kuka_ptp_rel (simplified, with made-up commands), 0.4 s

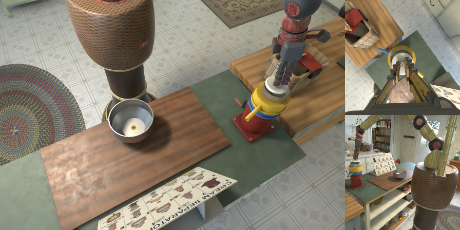R joints -1 45 5 76 11 44 139, 807 56 325, 19 14 -97, 57 -82 0, 13. Torso joints 465. Base. Camera 847 -585 907, -32 42 -85, 76 64 3

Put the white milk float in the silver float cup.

PTP_REL {A1 -0.77, A2 0.71, A3 -0.19, A4 -1.00, A5 -0.24, A6 0.32, A7 0.98}
GRIP(0.1)
